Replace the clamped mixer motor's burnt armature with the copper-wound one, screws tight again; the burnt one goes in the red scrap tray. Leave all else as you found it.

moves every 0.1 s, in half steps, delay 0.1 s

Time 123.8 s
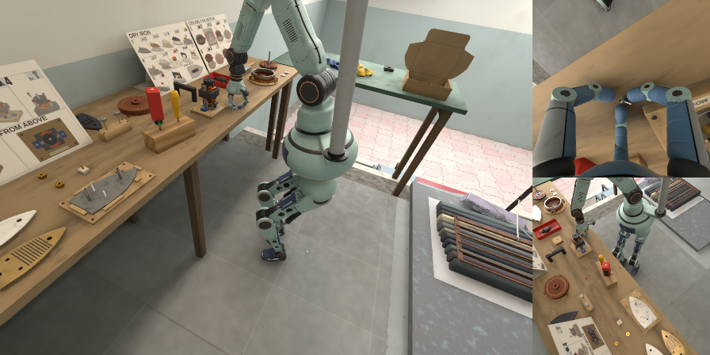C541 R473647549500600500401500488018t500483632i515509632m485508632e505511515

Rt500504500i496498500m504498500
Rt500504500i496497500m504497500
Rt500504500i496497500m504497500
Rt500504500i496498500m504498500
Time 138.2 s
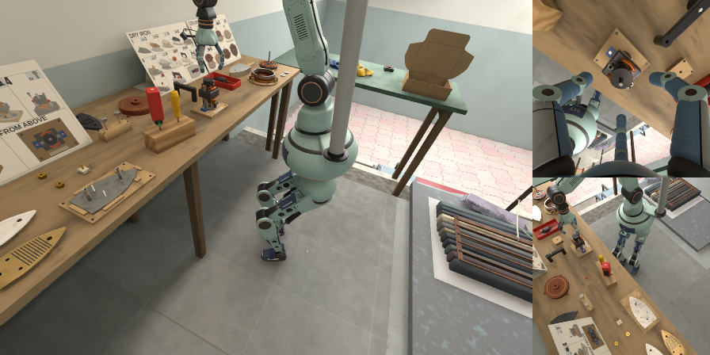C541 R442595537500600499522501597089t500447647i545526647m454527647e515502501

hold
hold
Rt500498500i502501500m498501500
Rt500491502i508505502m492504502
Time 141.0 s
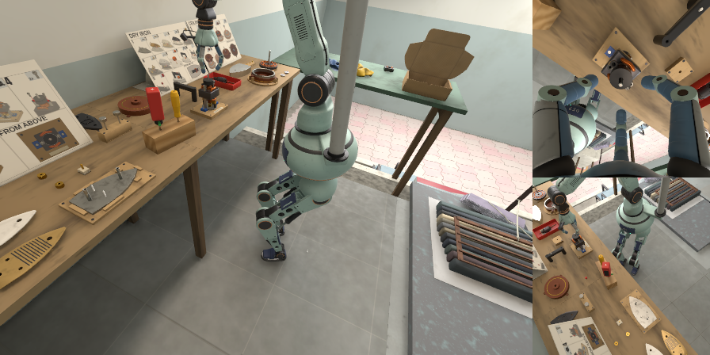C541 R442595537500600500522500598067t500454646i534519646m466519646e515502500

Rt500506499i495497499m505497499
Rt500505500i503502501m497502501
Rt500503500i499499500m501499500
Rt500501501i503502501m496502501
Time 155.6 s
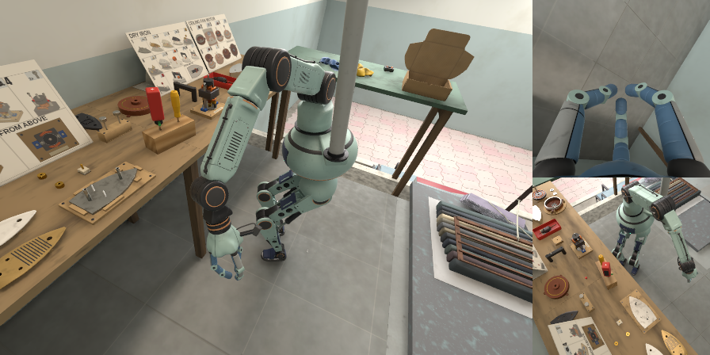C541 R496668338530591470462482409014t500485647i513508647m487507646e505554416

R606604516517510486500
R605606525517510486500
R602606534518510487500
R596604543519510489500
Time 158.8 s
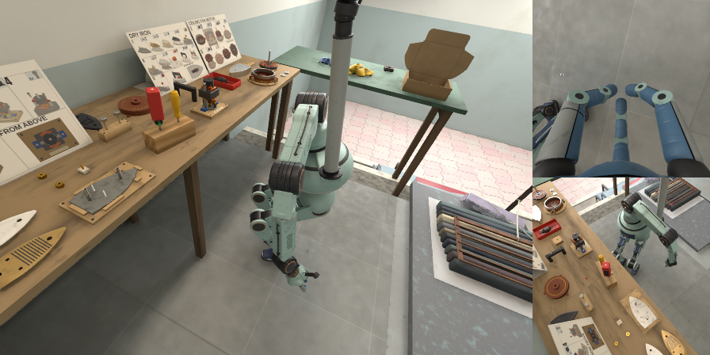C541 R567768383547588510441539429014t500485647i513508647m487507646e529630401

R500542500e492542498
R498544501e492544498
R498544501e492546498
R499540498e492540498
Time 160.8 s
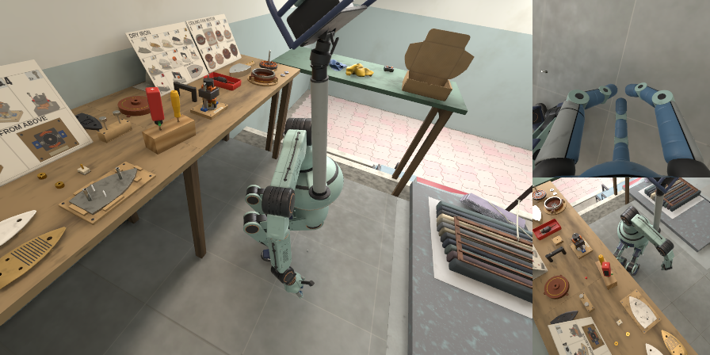C541 R570796394545588515441541430014t500485647i513508647m487507646e527656400

R532526588513494505500
R533526589513496505500
R533526589515496507500
R532528592516494506500
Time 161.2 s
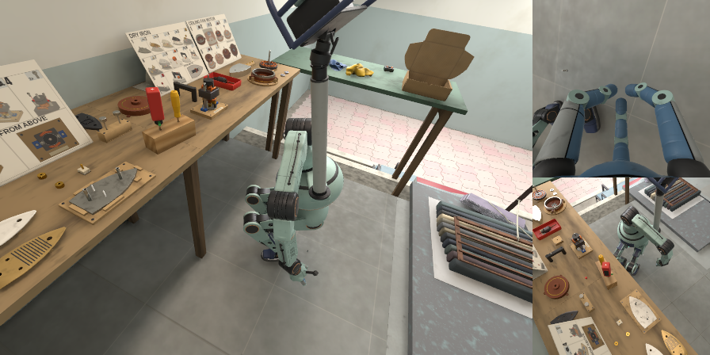C541 R576801411541588524442546432014t500485647i513508647m487507646e531660400

R532526588513494505500
R531524583512496504500
R530524582511496505500
R526524577508496504500
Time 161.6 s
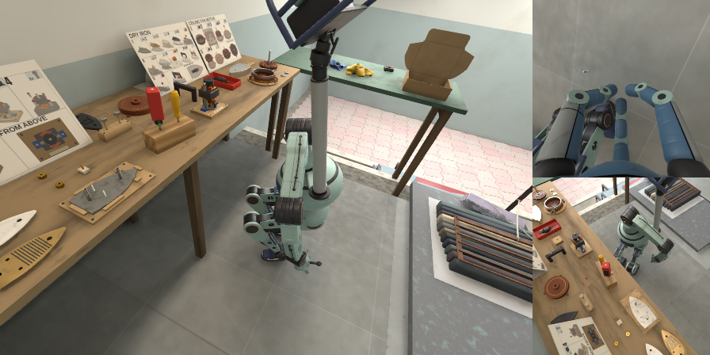C541 R583807431537586534443550435014t500485647i513508647m487507646e537667401

R523522569507498503500
R522522563
R521520558
R516518547
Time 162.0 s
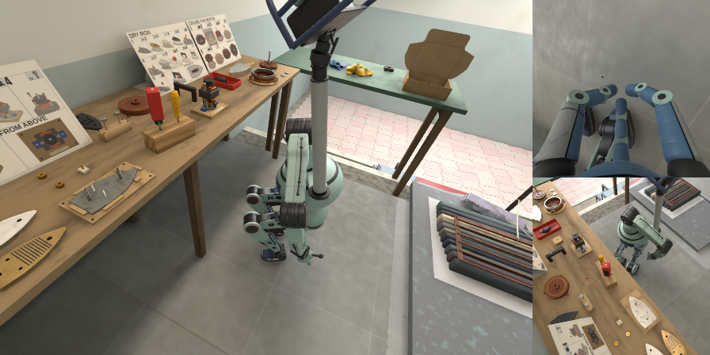C541 R588811446535586538443552436014t500485647i513508647m487507646e543675403

R513514537
R509510528
R506508520
R506506515
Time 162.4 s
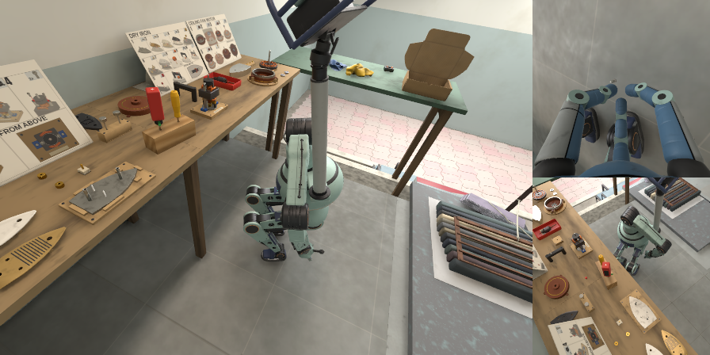C541 R591814454535585539443552436014t500485647i513508647m487507646e546680406

R505506514500500500500
R503506515
R505506514
R505506514
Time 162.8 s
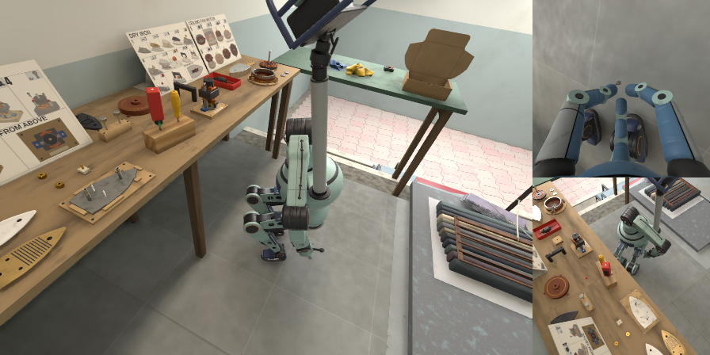C541 R592815457535585539443552437014t500485647i513508647m487507646e546682407

R505506514
R505506514
R505506514
R504506512
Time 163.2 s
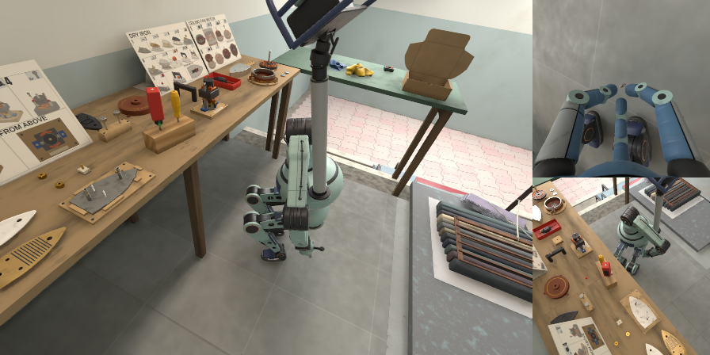C541 R593817460535585540443553437014t500485647i513508647m487507646e547684408

R504504509
R502502506
hold
R500500500
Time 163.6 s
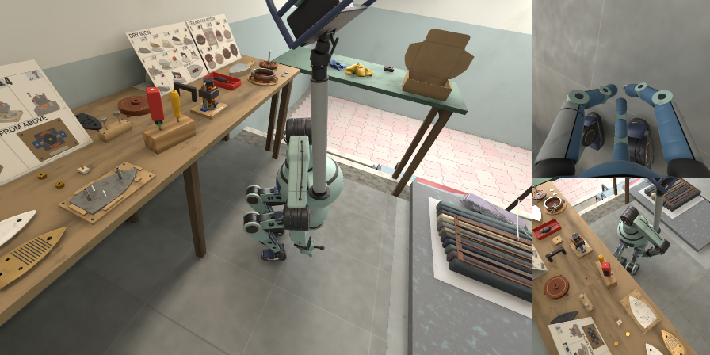C541 R593817462535585540443553437014t500485647i513508647m487507646e548685409

hold
hold
hold
R500502500
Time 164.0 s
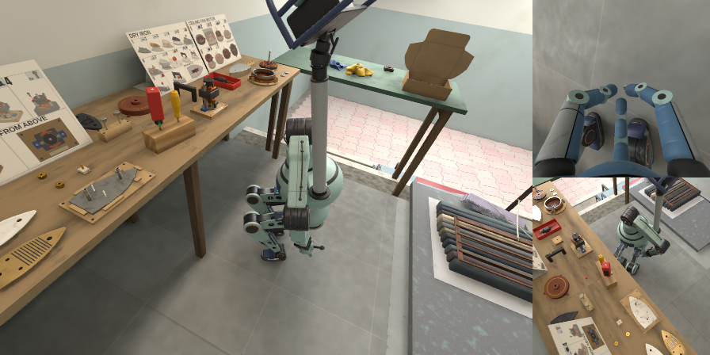C541 R594817462535585540443553437014t500485647i513508647m487507646e548685409

R501504502
R501504502
R501504502
R501504502
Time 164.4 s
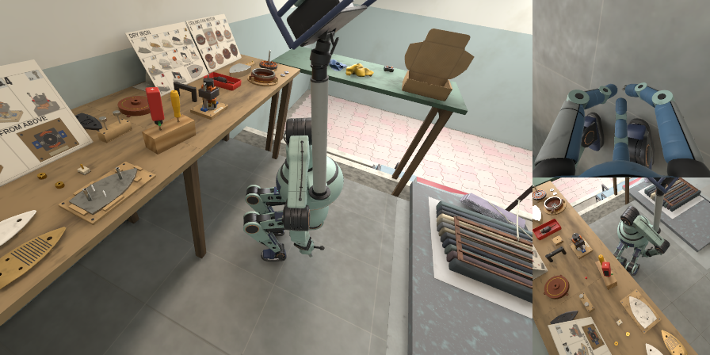C541 R594818462535585539443552437014t500485647i513508647m487507646e548686409

R502504503
R501506504
R499506503
R501504502498500501500
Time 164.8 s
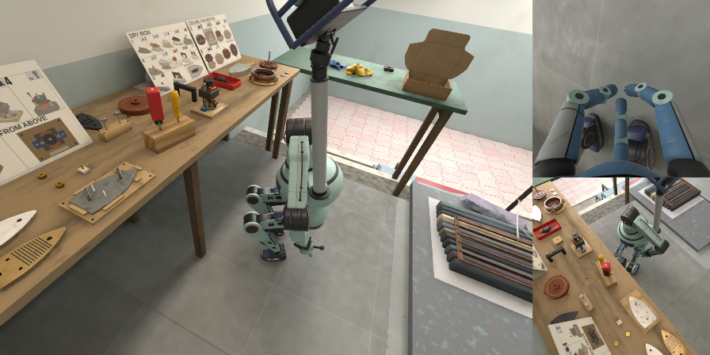C541 R594819463535585539443553437014t500485647i513508647m487507646e548687410

R501504502
R501506502
R501508502498500501500
R502508503
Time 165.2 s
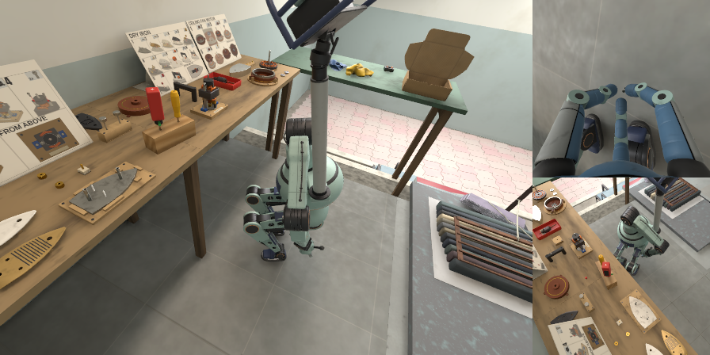C541 R594820463534585539443552436014t500485647i513508647m487507646e549688410

R503510505
R503510505
R502510503
R503508501
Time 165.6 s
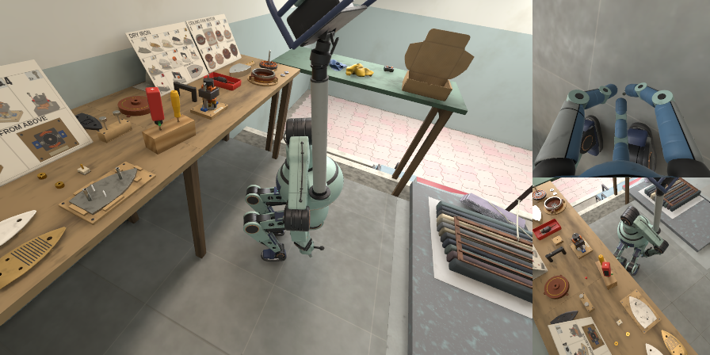C541 R595822464534586539443551436014t500485647i513508647m487507646e550690411

R503506501
hold
hold
hold
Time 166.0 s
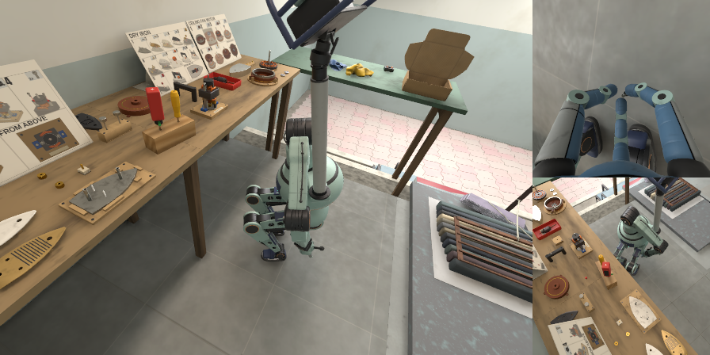C541 R595823464534586539443551436014t500485647i513508647m487507646e550691412

Rt500505500i496497500m504498500
hold
Ri496497500
Rt500503499i497498499m503498499
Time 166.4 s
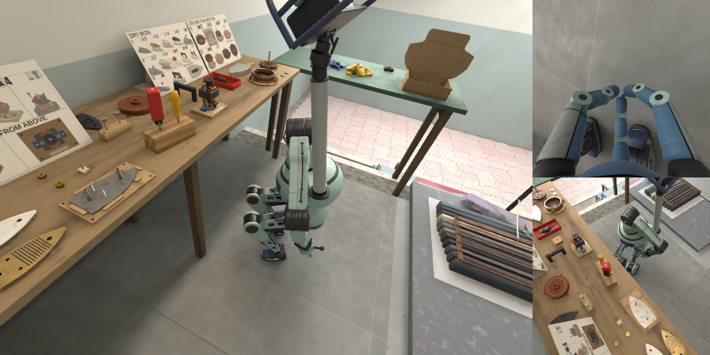C541 R595823464534586539443551436007t500489647i510506647m490506646e550691412

Rt500505498i494497497m505497498
Rt500501500i499500500m501499500
hold
Rt500498501m500501501
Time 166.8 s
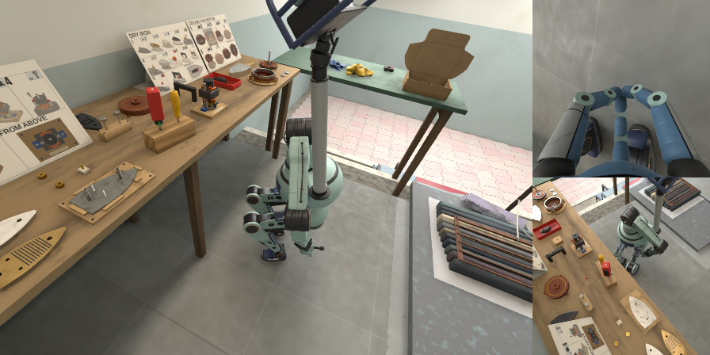C541 R595823464534586539443551436002t500492646i509504646m491504646e550691412

hold
hold
R499498498m501500500
R498496497
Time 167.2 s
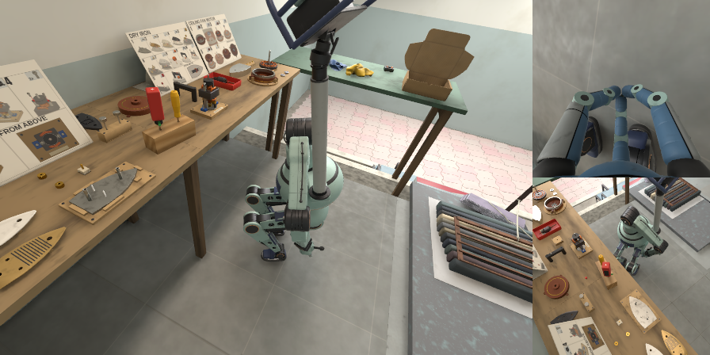C541 R595823464534586539443551436004t500490647i509505647m491505647e550690412

R497498495
R493500493
R492500491m501500499
R494500492
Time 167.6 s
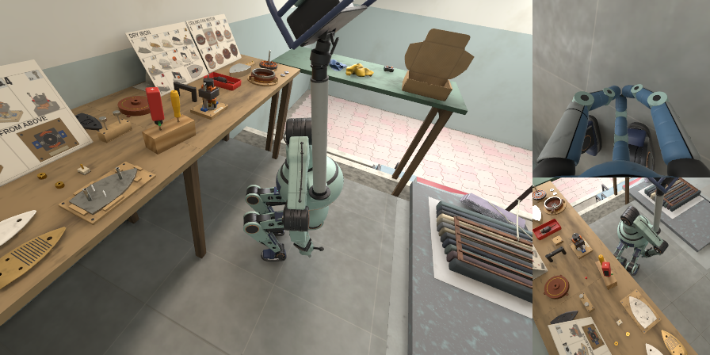C541 R594823463534586538443551436004t500490647i509505647m491505647e549690412

R497500492
R497500495
R497500495
R497500495
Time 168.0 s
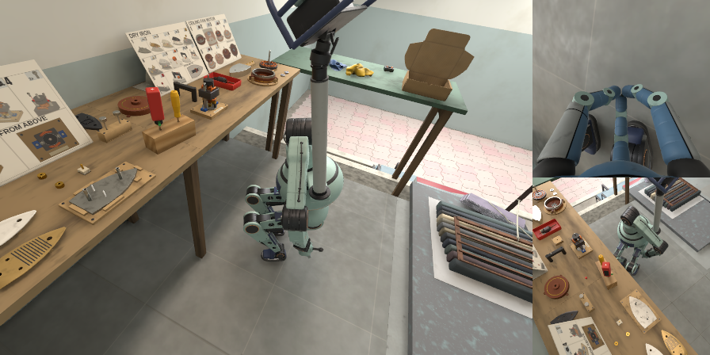C541 R593823462534586538443551436004t500490647i509505647m491505647e548690411

R497500495
R497500495i499500500
Rm501499500
R499500498i498500499
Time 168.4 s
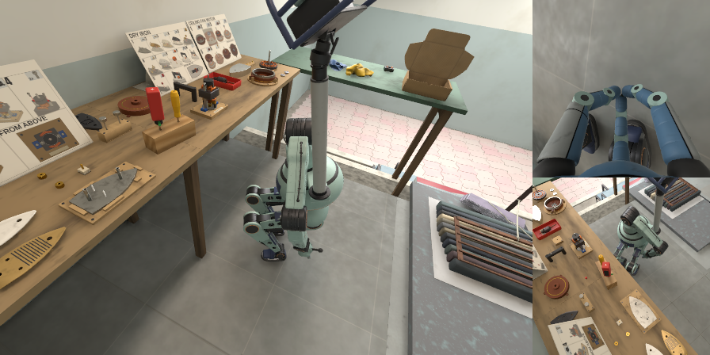C541 R592823461534586538443551436004t500490647i509505647m491505647e547689411

hold
hold
hold
R501502502500500500500m502500500
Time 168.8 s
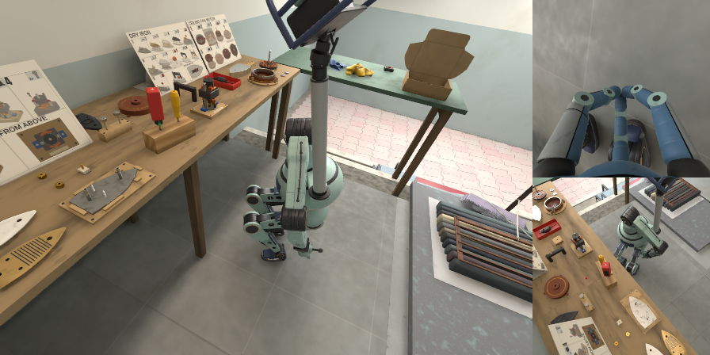C541 R592823461534586538443551436003t500490647i508505646m491504647e547689411

R501504502m502500499
hold
Rt500498500i501501500m500502499
Ri502501500m499502499
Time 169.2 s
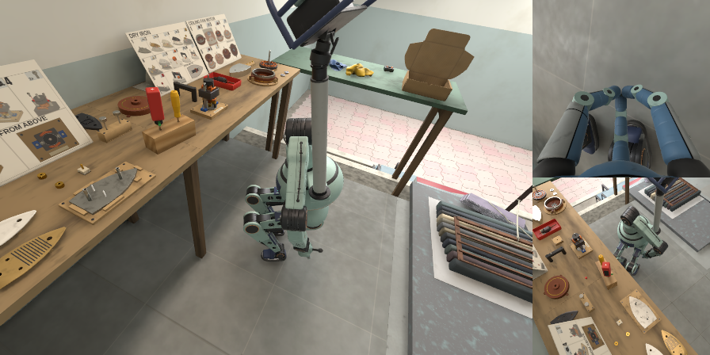C541 R592823461534586538443551436003t500490647i508505646m492504647e547690411

hold
Rm499501500
Rt500497500i503501500m497501501
Rm497501501
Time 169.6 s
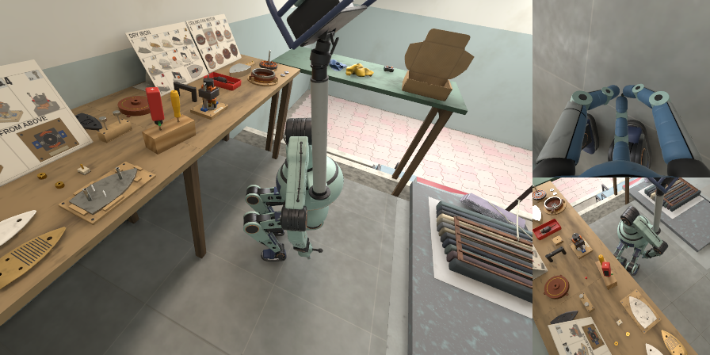C541 R592823461534586538443551436007t500488647i510506646m491506646e547690411

Ri502501500
hold
hold
hold
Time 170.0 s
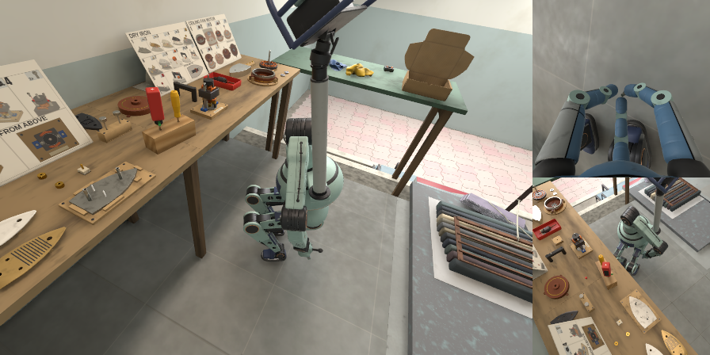C541 R592823461534586538443551436012t500486647i512507646m488507647e547690411

hold
hold
hold
hold
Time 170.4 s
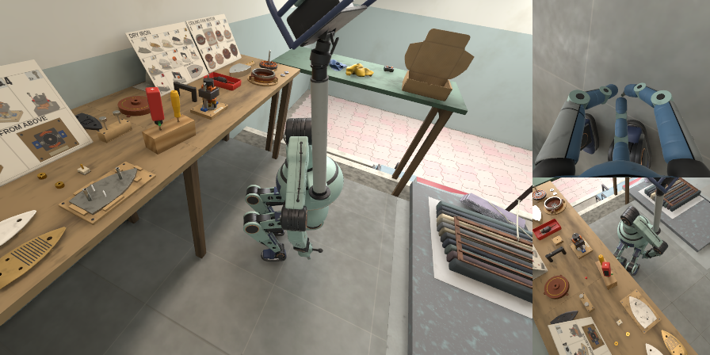C541 R592823461534586538443551436012t500486647i512507646m488507647e547690411

hold
hold
R501500502
hold
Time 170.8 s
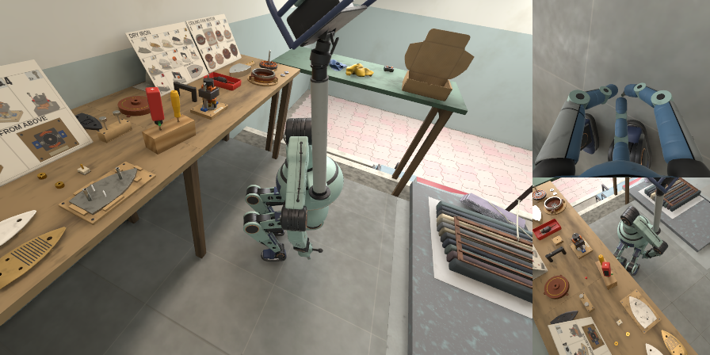C541 R592823461534586538443551436012t500486647i512507646m488507647e547690411

R503500501
R503500501
R502500503
hold
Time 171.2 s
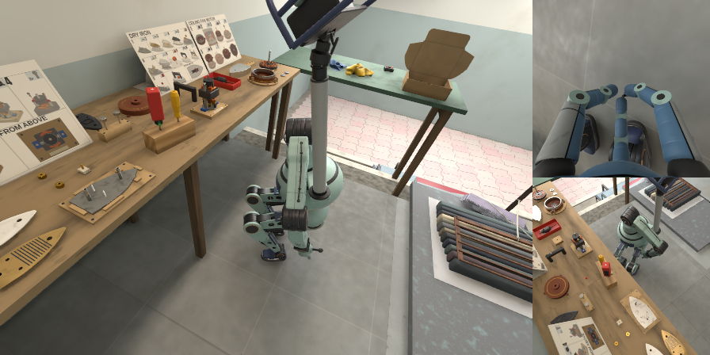C541 R593823461534586538443551436012t500486647i512507646m488507647e547690411

hold
hold
Rt500505500i496498500m504498500
Rt500504498i496498498m504498498
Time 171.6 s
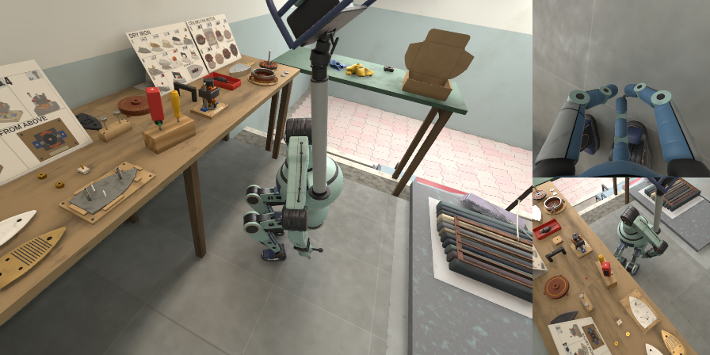C541 R593823461534586538443551436012t500486647i512507646m488507647e548690412

Rt500504500i497499500m503498500
Rt500503499i497498499m503498499
Rt500504499i495497498m505497498
Rm505497497
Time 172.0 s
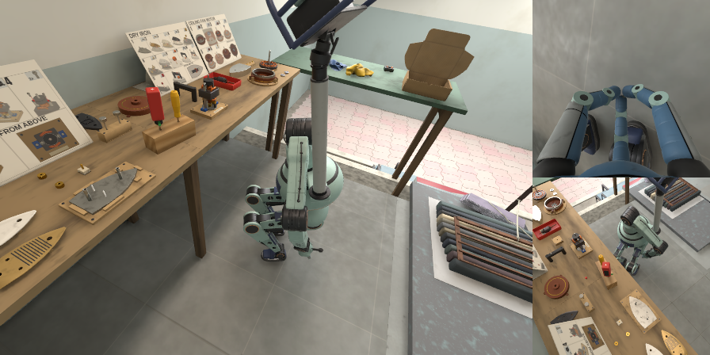C541 R593823461534586538443551436004t500491646i509505646m491505646e548690412

Rt500503499m505497497
Rt500498501i500501501m500501501
Rt500498501
Ri499501501
